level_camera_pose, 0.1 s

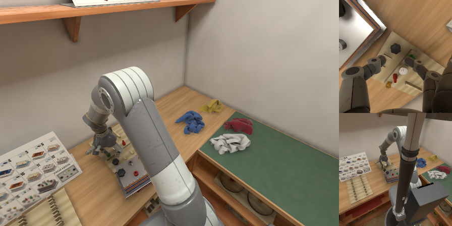R -335 721 472, -2 100 0, -98 -2 18, 44, tips 0 -35 176, 30 125 157, 0 32 178, -30 124 157. Base. Head -35 41. Camera 1719, 0 66 75, 100 0 0
R416680368498600500402498518044t500500500i500500500m500500500r500500500 B500500500 E500500

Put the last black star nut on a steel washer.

R415688369498600500400498501044t500499500
